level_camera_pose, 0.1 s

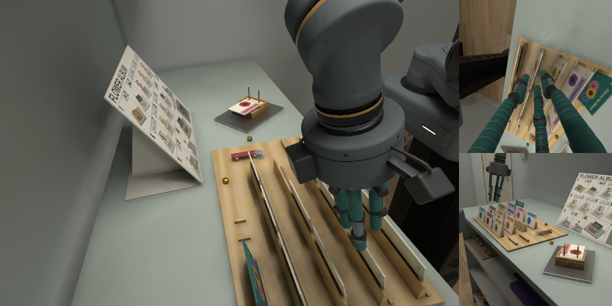R 160 341 268, 24 97 5, -34 13 -93, 30. Camera 461, -5 58 82, 100 9 0
R540585317524597505466513407030

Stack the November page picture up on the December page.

R540588317524597504465512407031
